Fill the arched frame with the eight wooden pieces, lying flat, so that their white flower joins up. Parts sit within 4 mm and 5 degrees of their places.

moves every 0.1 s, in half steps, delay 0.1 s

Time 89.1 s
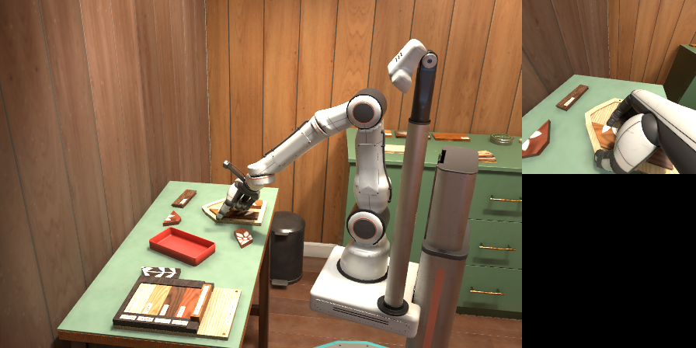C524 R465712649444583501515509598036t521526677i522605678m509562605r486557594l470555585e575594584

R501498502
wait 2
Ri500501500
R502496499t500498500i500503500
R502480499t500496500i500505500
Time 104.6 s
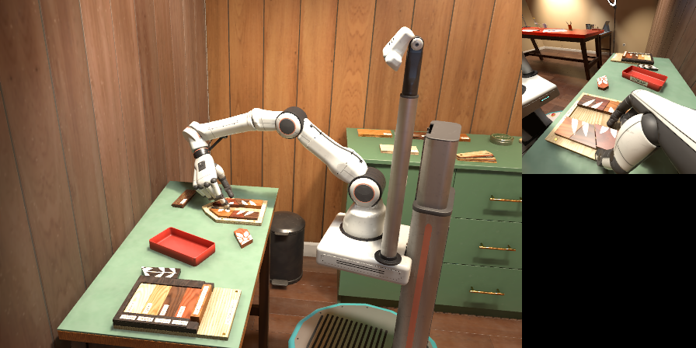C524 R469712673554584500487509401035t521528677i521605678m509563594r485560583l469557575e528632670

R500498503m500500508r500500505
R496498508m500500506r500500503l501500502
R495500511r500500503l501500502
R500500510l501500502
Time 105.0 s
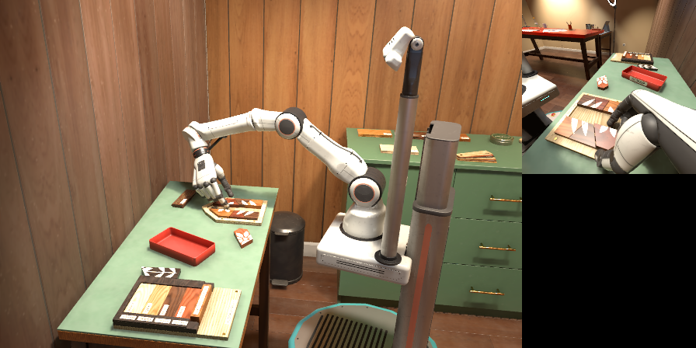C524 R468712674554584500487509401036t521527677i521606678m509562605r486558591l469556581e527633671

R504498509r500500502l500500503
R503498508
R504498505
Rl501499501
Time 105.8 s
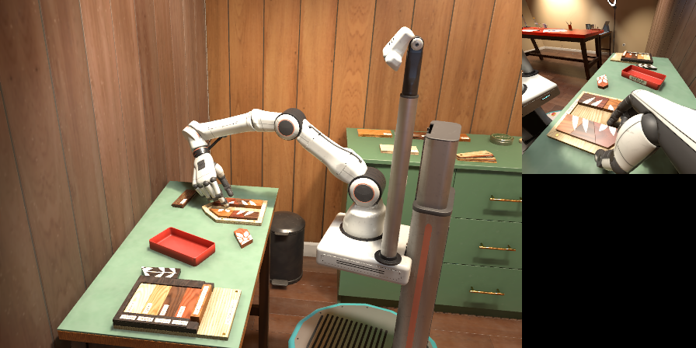C524 R468712675554584500487509401036t521527677i521607678m509562605r486557594l470555585e527633671

hold
hold
R502478499t500496500i500504500
R504460492500504500500
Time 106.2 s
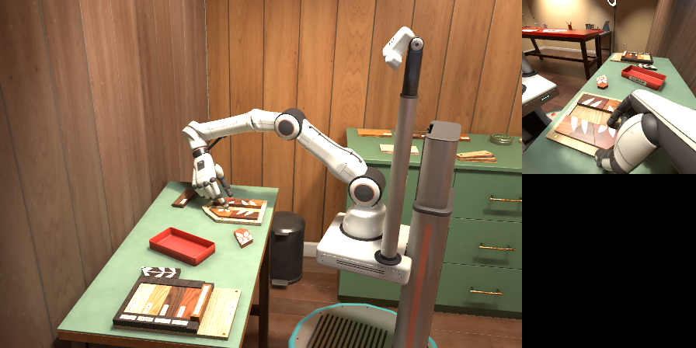C524 R468710674554584500487509401037t521526677i521607678m509562605r486557594l470555585e527633671

R511460467498520501500i500503500
R522472438497538502500
R527484421496548505500
R530492415497552507500
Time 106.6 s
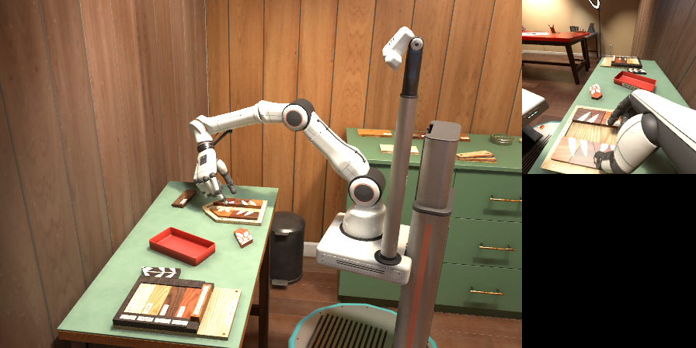C524 R471704662552585487464507407042t521523677i521610678m509562605r486557594l470555585e538619666

R531496409496556508500
R532496408496558508500
R534498404497560507500
R536498400499562508500
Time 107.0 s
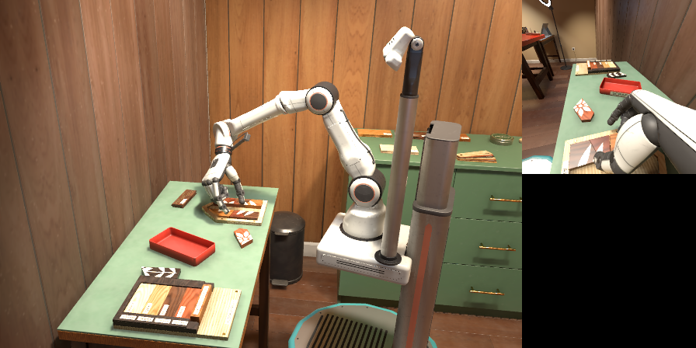C524 R477704641539586466429505430042t521523677i521610678m509562605r486557594l470555585e559603657

R535498408499556508500
R533500419499550508500
R524504438500540507500
R517506456501528504500
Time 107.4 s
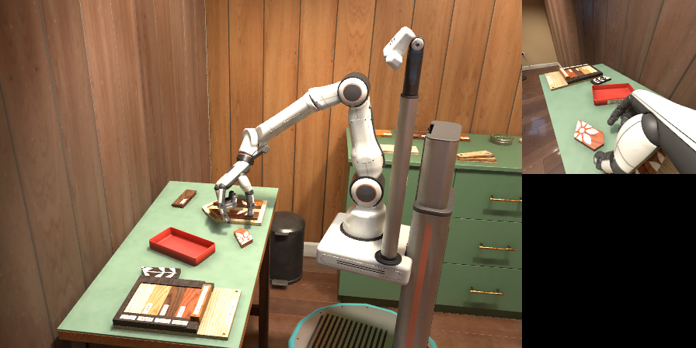C524 R482704624522587456410501457042t521523677i521610678m509562605r486557594l470555585e577596648

R512508472500518503500
R508510487500510503500
R504508495
hold
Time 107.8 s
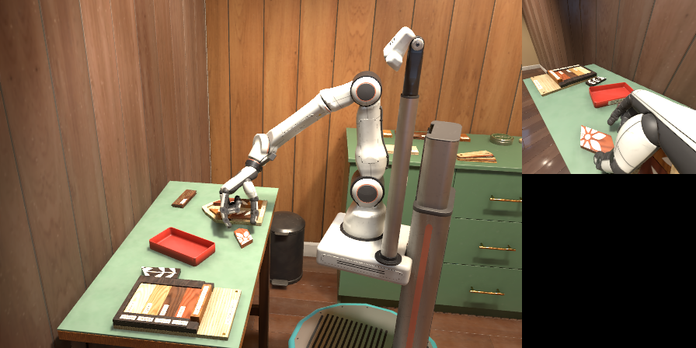C524 R483707618515587454405500468042t521523677i521610678m509562605r486557594l470555585e587594645

hold
hold
R505504494
R508510484500502500500
R511512477
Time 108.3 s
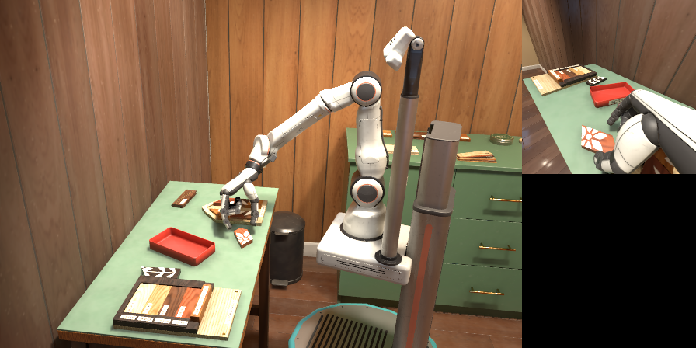C524 R484708617515588454405500469042t521523677i521610678m509562605r486557594l470555585e587594645

R510512476
R509522481
R508528487
R505526494
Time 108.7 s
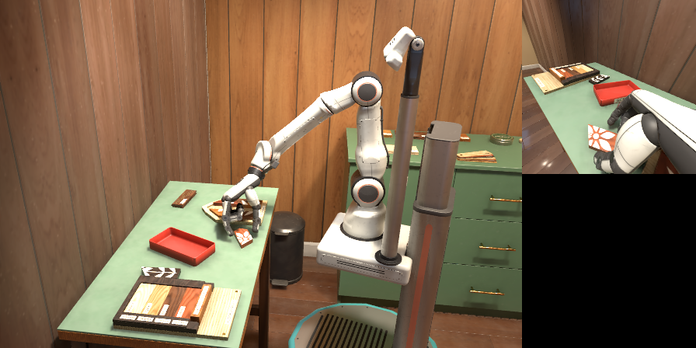C524 R485713612515588454405500469042t521523677i521610678m509562605r486557594l470555585e586594644

R502518499
R501508502
hold
hold
R503500500t499507500i500494500
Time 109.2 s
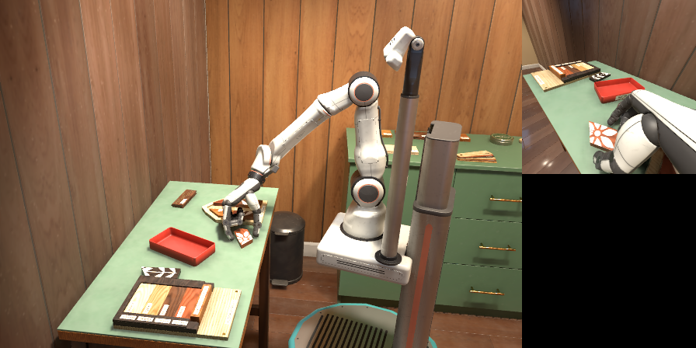C524 R485715612515587454405500469042t523523677i521610678m509562605r486557594l470555585e584594645

R503496500t499512500i500489500
Rt499513500i500488500
R501496502t499512500i500488500
Rt500502499i500497499r500500499l500500499
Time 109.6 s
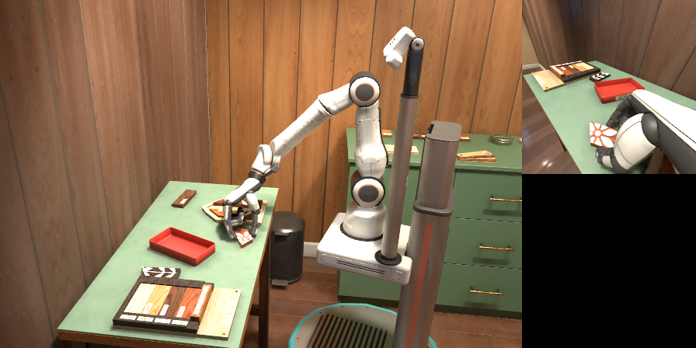C524 R486714612515588454405500469026t521534677i521601679m509562605r486557594l470555585e585594645

Rt501506498i501492498m500500496r500500496l500501497
Rt501511497i501488497l501501496
Rm500500495r500500496l501501496
Rt501513498i501488498m500500496r500500496l501501496
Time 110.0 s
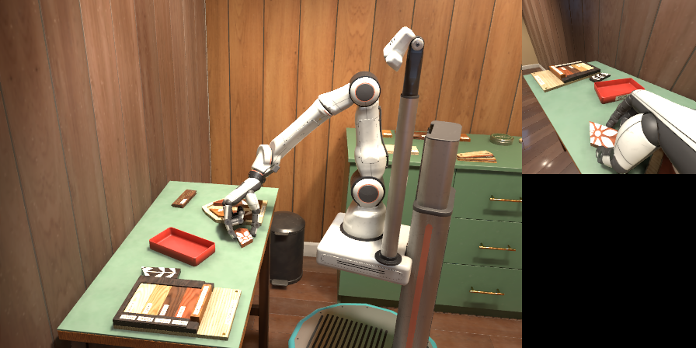C524 R486714612515588454405500469026t522534676i521599678m509562601r486557590l470556581e585594645

Rm500500496r500501496
Rm500500496r500501496l501501497
Ri502487497m500500496r500501496l500501497
Rm500500496r500501496l500501497
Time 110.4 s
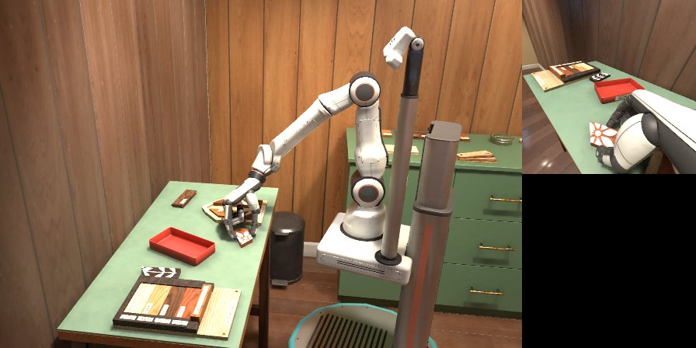C524 R486714612515588454405500469025t522534677i521600678m509562596r486558585l470557577e585594645

Rm500500496r500501496l500501497
R501496502m500500496r500501497l500501497
R501480502
R500460503500498500500m500502498r499502498
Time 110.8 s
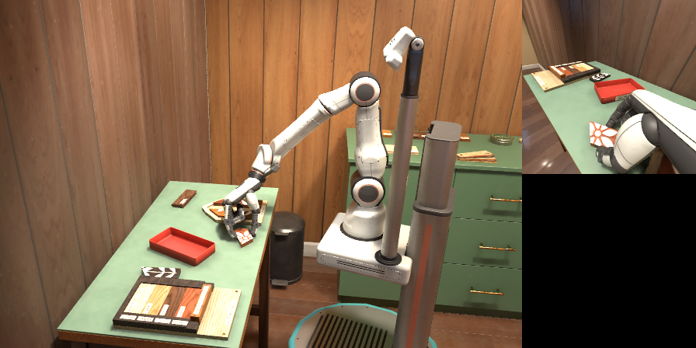C524 R486713612515587454405500469026t522534677i522599678m509562590r486559581l469559573e586594644

R491442519502488499500
R480438541504474499500
R465458567507456500500
R455484589510442500500
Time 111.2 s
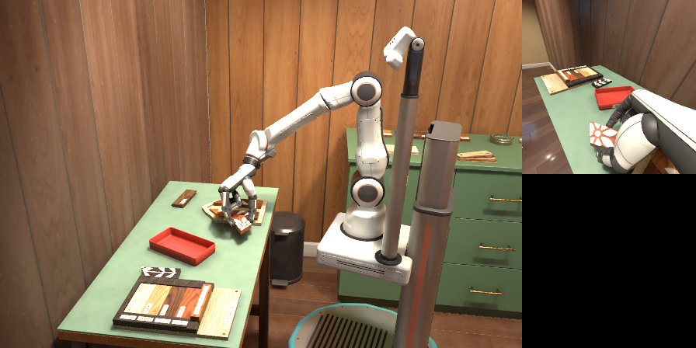C524 R482701620522589461412500452027t522534677i522599678m509564589r485561580l469559572e582595646

R450498602510434500500
R450500605508430501500
R453502603508432501500
R457502598510434503500
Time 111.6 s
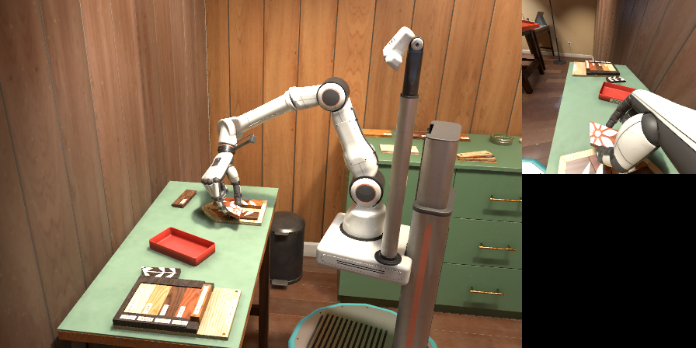C524 R473701640534592479441503419027t522534677i522599678m509564589r485561580l469559572e561601654

R463500586508442504500
R470502571505452504500
R480506551504464502500
R485510538503474500500
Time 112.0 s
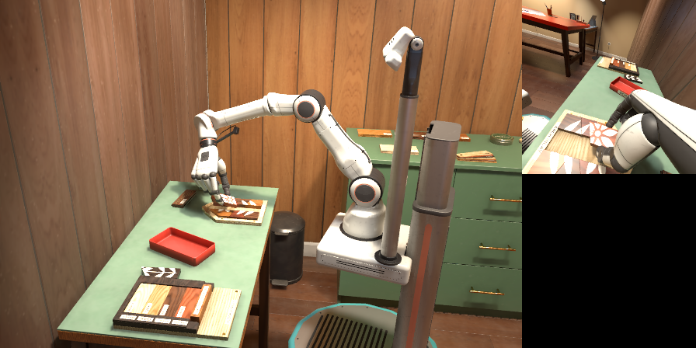C524 R465702660535594498479506402027t522534677i522599678m509564589r485561580l469559572e540616662

R491512521503484500500
R497512512
R501508504
hold
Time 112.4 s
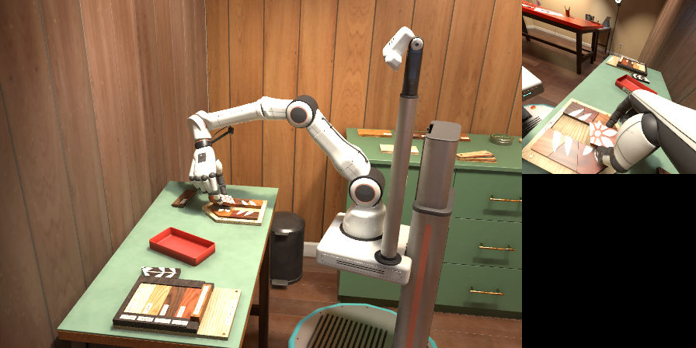C524 R463704663535594501486506401027t522534677i522599678m509564589r485561580l469559572e537619663

hold
R502498499
R502498499500498500500
hold
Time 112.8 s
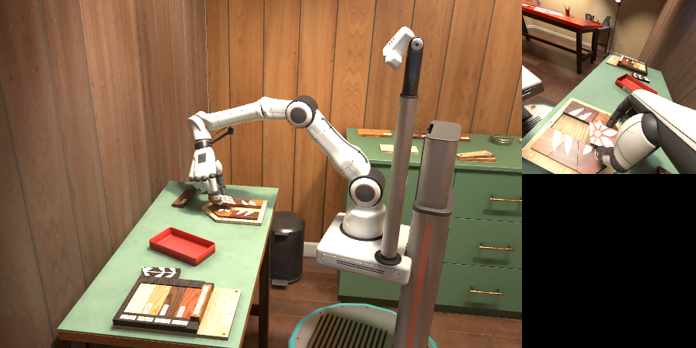C524 R463705663535594502486507401027t522534677i522599678m509564589r485561580l469559572e536620663

R503498500
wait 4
R503502500500502500500
R503508500
R503510500
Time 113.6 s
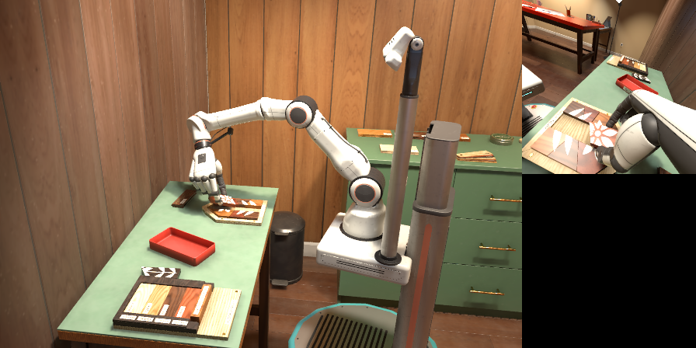C524 R463705663535594501486507401027t522534677i522599678m509564589r485561580l469559572e536620663

R502510499
R502506496
R501502494
R501498494
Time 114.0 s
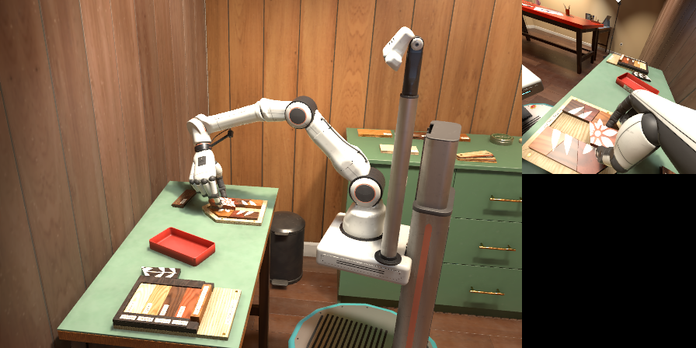C524 R463707663535594501486507401027t522534677i522599678m509564589r485561580l469559572e536620663

R502498496497500500500
R502500499494500499500
R501502504492500496500
R501504504489500495500
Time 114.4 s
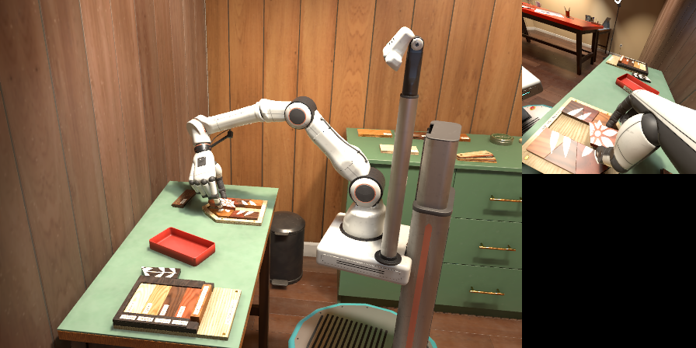C524 R463708662536593499486504401027t522534677i522599678m509564589r485561580l469559572e534622664

R499506506490502497500
R501502504494502495500
R500500503498500494500
hold
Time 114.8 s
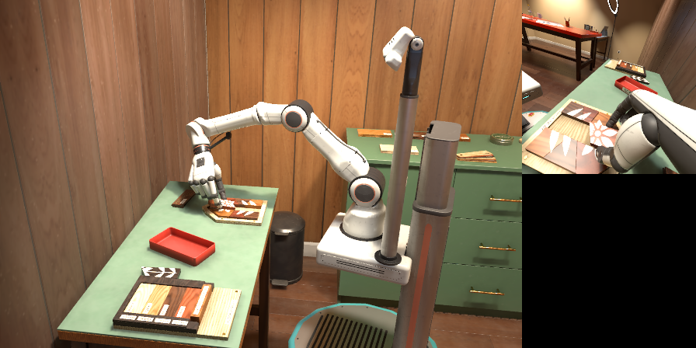C524 R463708662539592493485499401027t522534677i522599678m509564589r485561580l469559572e532626666

hold
hold
Rt501506499i501494499
R503498500499500498500t499500500i500499500
Rt500499500i500501500
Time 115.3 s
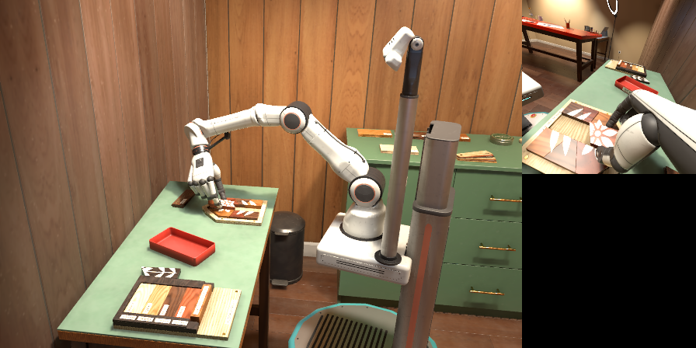C524 R462709662540591494485499401027t522533677i522600678m509564589r485561580l469559572e531626666

R503498500500500500500t500499500i500502500
Rt500498500i500502500
R502498499t500497500i500502500
Rt500495500i500504500m500498506r500499502l501498504
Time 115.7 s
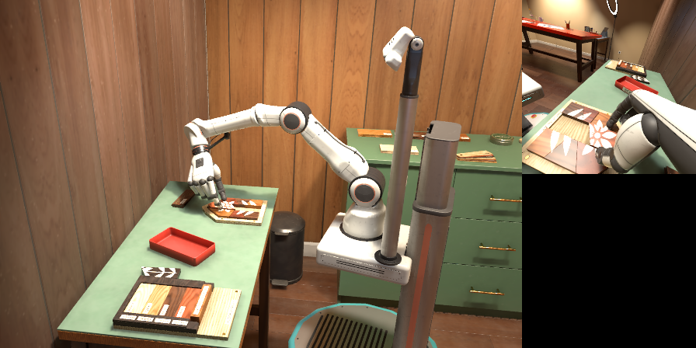C524 R463708662541591493485499401030t521532677i522602678m509564589r485561580l469559572e531626666

Rm500499508r500497509l500498504
Rm500500508l501498508
Rm500500508r500499504l501499506
Rm500499507r500500503l500500504
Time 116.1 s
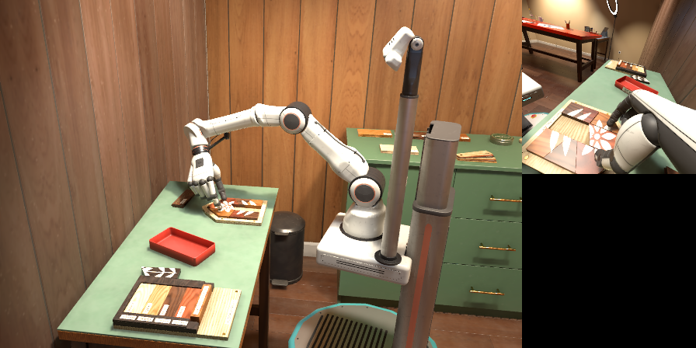C524 R462709662541591493485499401036t521527677i522606678m509563598r486558588l469556579e531626666

Rm500499506r500500503l500500502
Rl500500502
Rr500500503l501500502
Rr500500503
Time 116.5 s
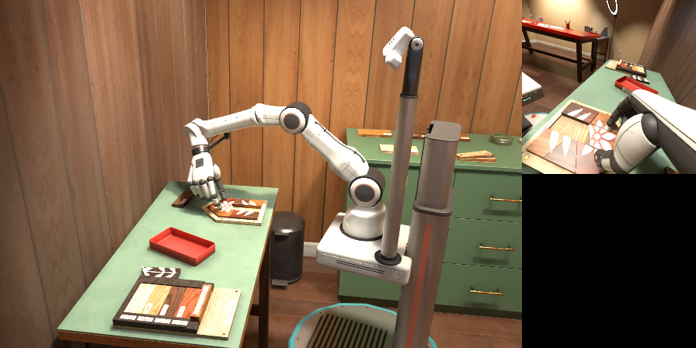C524 R462709662541591493485499401036t521527677i522606678m509562605r486558591l469556583e531626666

Rl501499501
Rl501499501
R503488500
R503468500
R498458487500512503500
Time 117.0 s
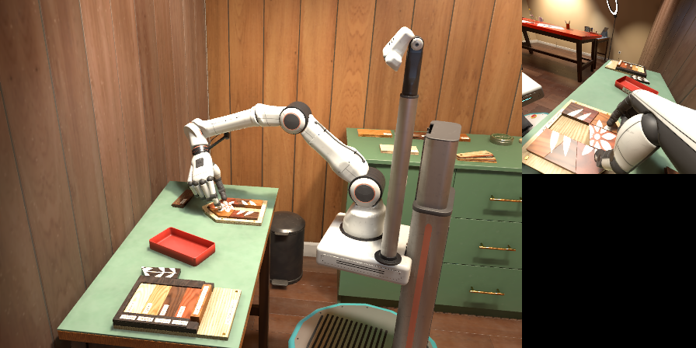C524 R463707662541591493485499401036t521527677i522606678m509562605r486557594l470555584e532625666

R492464461502536506500
R487476441503552508500
R484486430503560510500
R483496428504564512500
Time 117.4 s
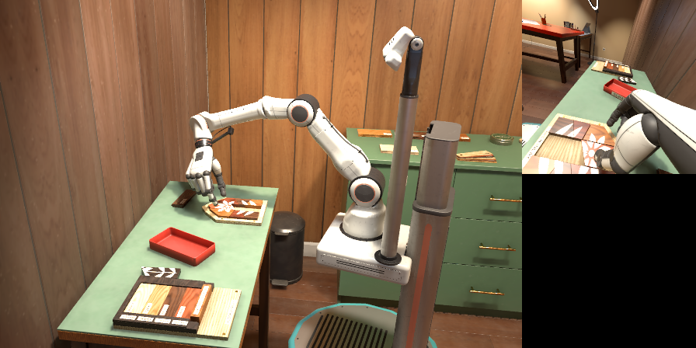C524 R460701653535593485459500409036t521527677i522606678m509562605r486557594l470555584e543613661

R483496426505568511500
R483496421505570511500
R483496421507568510500
R485496424506566508500
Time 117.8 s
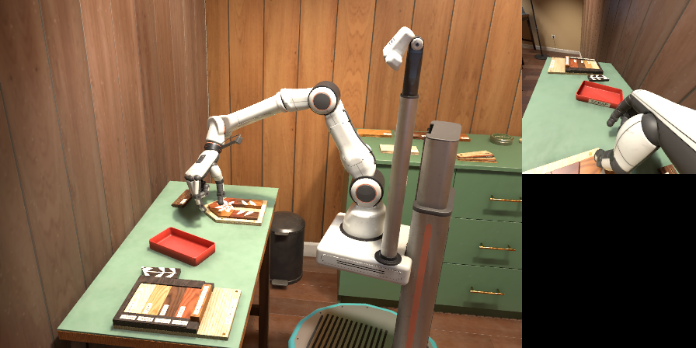C524 R455701638522595476425501434036t521527677i522606678m509562605r486557594l470555584e556603654

R487496438503554508500
R493496456502538506500
R496498474502526503500
R498498480501518502500
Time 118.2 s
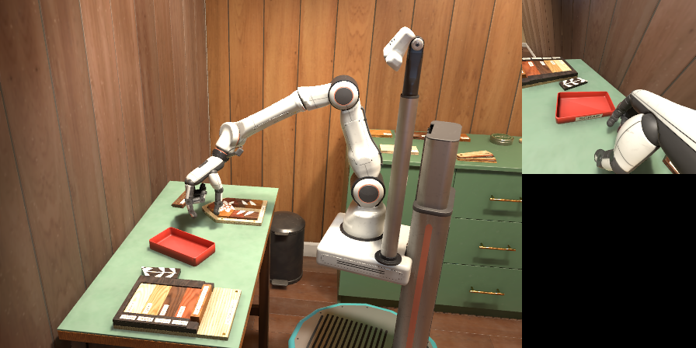C524 R451701623509596473404500471036t521527677i522606678m509562605r486557594l470555584e570597645

R496498474501522502500
R493498463501530502500
R494498460501532502500
R493496463501532502500
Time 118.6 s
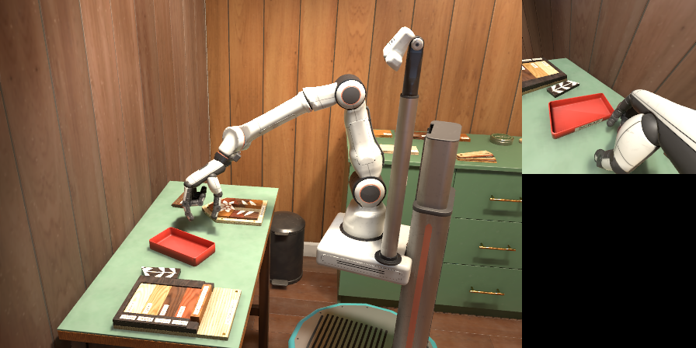C524 R449701617503596473401500489036t521527677i522606678m509562605r486557594l470555584e574596643

R494498465501530502500
R494496467500526503500
R495498469498524501500
R495498469500524500500
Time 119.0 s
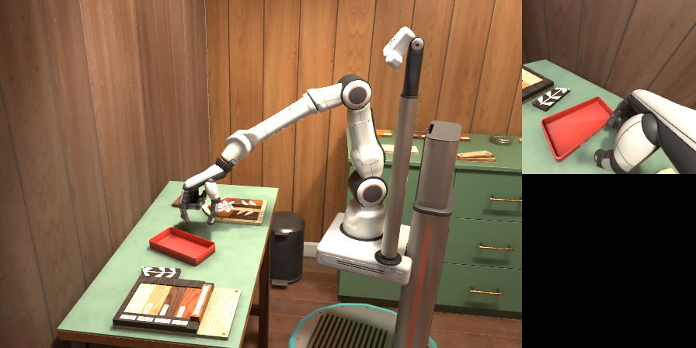C524 R447701610497596473400500509036t521527677i522606678m509562605r486557594l470555584e576596641

R493498470500524500500
R493498470498524501500
R494498467498528501500
R493498463498532501500
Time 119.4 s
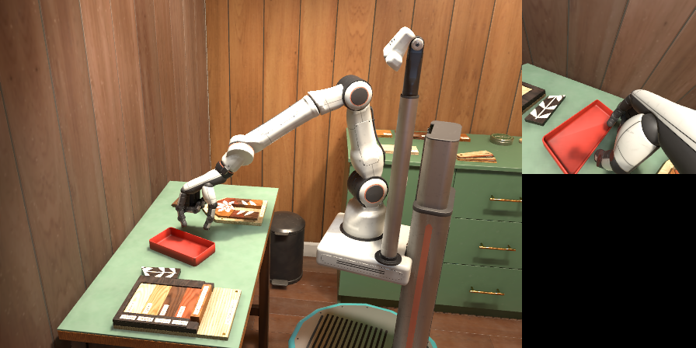C524 R445701603492596474404500529036t521527677i522606678m509562605r486557594l470555584e575596637

R493496466498528501500
R495498479500520500500
R496498481498518501500
R497500475498520501500
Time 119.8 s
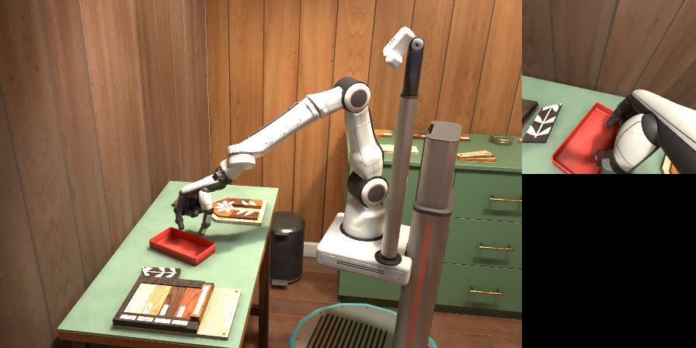C524 R443700596486596475412500547036t521527677i522606678m509562605r486557594l470555584e572597634

R492500461498532501500
R487498441497548502500
R483500421495562504500
R480500414495568506500
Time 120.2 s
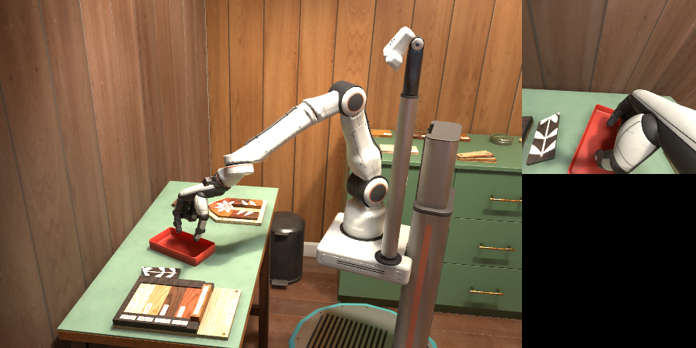C524 R440700586478595478429500571036t521527677i522606678m509562605r486557594l470555584e564602624

R480500414493568507500
R483502418494564509500
R485502427496558508500
R486504436497548507500
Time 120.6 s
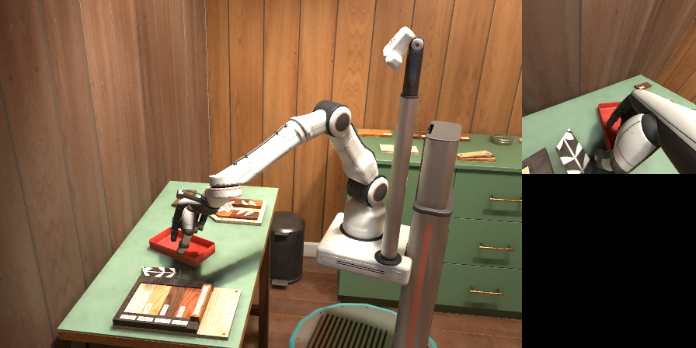C524 R435700569463592490472500596036t521527677i522606678m509562605r486557594l470555584e549617605

R487504445497540507500
R491506457499532506500
R495508469498524504500
R496512481500514503500
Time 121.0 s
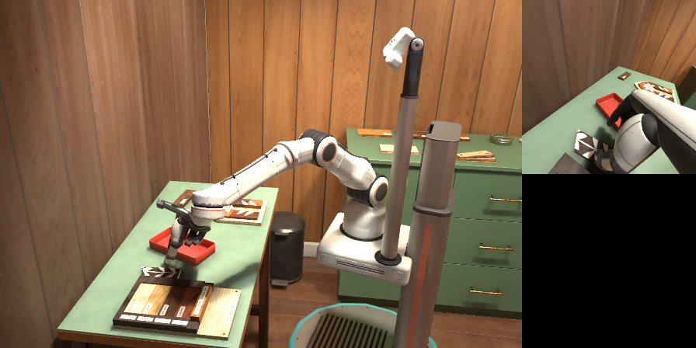C524 R432701559457590500498499600036t521527677i522606678m509562605r486557594l470555584e542631595

R499512491498506501500
R502508499498502501500
hold
hold
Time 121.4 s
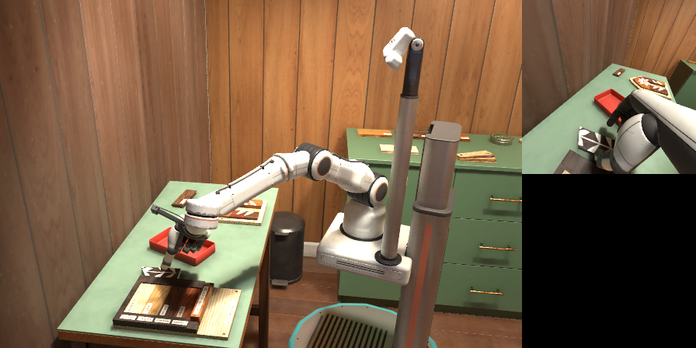C524 R432703556456590503506500600036t521527677i522606678m509562605r486557594l470555584e539638591

hold
R501498502
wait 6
R502498503
hold
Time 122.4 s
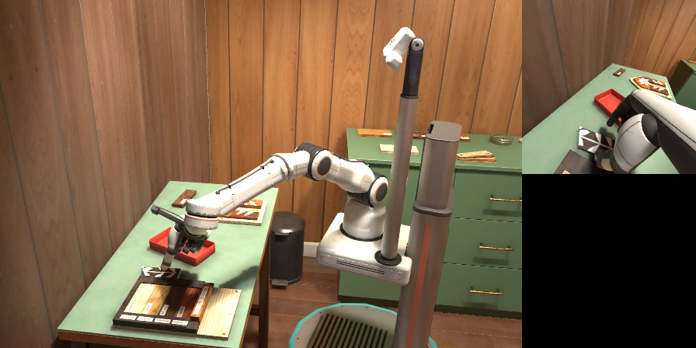C524 R432703556456590502506500600036t521527677i522606678m509562605r486557594l470555584e539638591

hold
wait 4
R496504501
R487510502500502500500
R482516503
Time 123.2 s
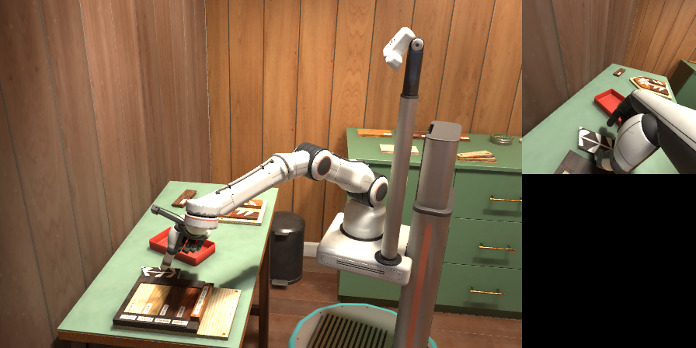C524 R431704556456590503506500600036t521527677i522606678m509562605r486557594l470555584e538640591

R480518502500502500500
R484532502
R488546501500500500500
R496538501
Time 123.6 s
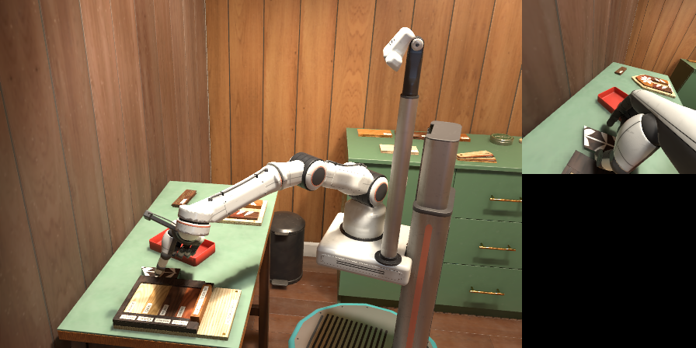C524 R427710557457590503507500600033t522530676i522606678m509562605r486557594l470555584e534647589

R500526500t499494500
R503514498t498491501
Rt497489501
Rt497487501
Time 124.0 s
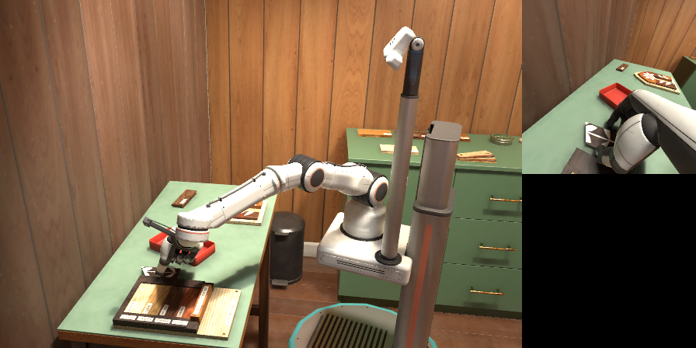C524 R426713557456590502507501600028t523535676i522606678m509562605r486557594l470555584e534647590

Rt497485501
R503508498t496484501
R505492496t496482502
R505470496t496481502
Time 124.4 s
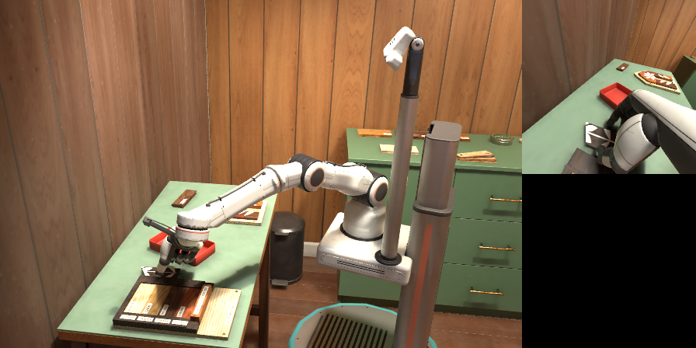C524 R426713557456590502507501600030t522533676i522606678m509562605r486557594l470555584e534647590

R509444496t496481501
R515432497t498483500
R519448499
R520474500t502506500
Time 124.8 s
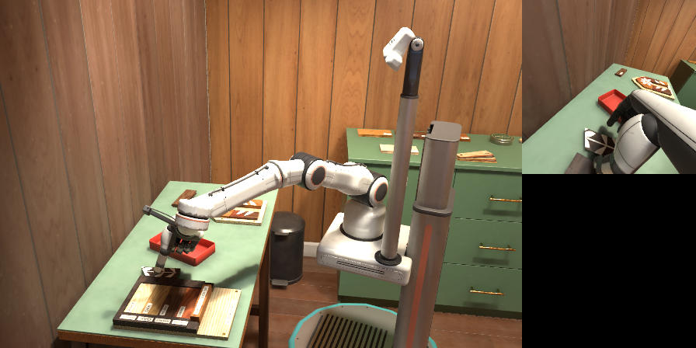C524 R427702556456590503507500600048t518515677i522606678m509562605r486557594l470555584e535645590

R521494502501498502500t503512500
R523502501
R518508502500498500500t501506500
R508510501
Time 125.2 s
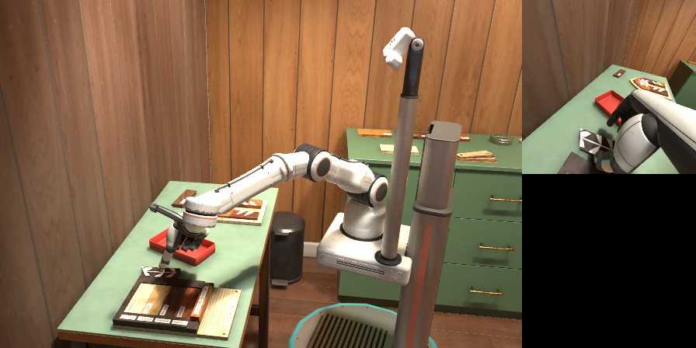C524 R432702556456590503505500600037t521525677i522606678m509562605r486557594l470555584e539638591

hold
R504502502
hold
hold
hold
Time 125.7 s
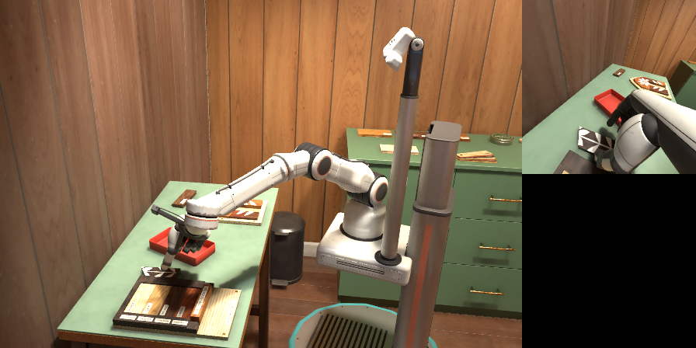C524 R432703556456590503505500600036t521526677i522606678m509562605r486557594l470555584e539637591

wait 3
R494504502
R485510503500502500500
R481516504500504500500
R480518502
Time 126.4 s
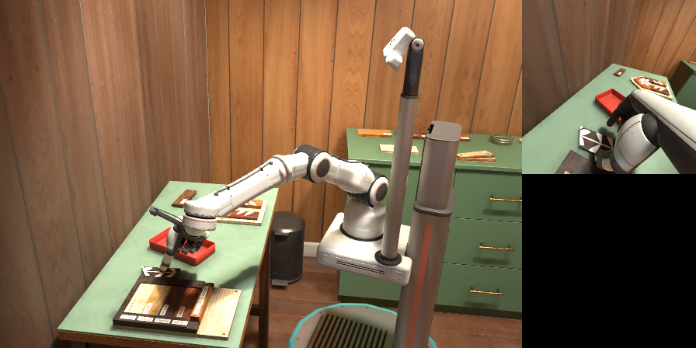C524 R429705557456590503507500600036t521526677i522606678m509562605r486557594l470555584e536642590

R484532502
R488544501498500501500
R496540501
R500526500t499495500
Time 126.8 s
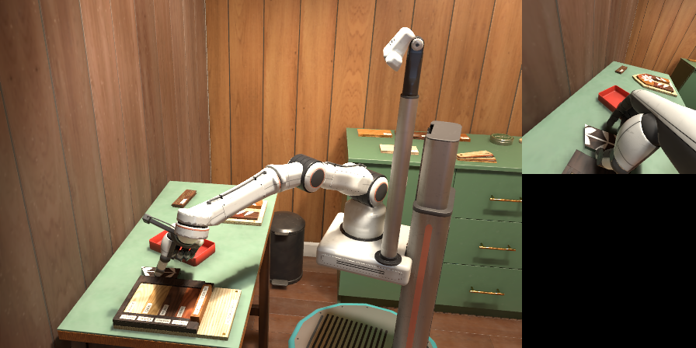C524 R426712557456590503508500600030t522532676i522606678m509562605r486557594l470555584e534647590

R503514498t499492501
R503512498t498489501
Rt497487501
Rt497486501
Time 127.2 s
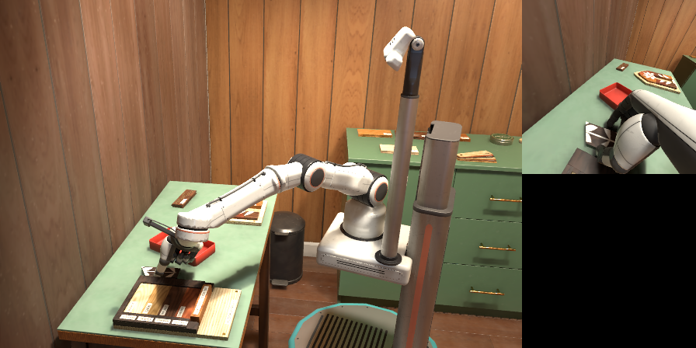C524 R426713557456590502507502600028t523535676i522606678m509562605r486557594l470555584e534646590

R503508498t496484501
R503490498t496483501
R505470496t496482501
R509444496t497482501
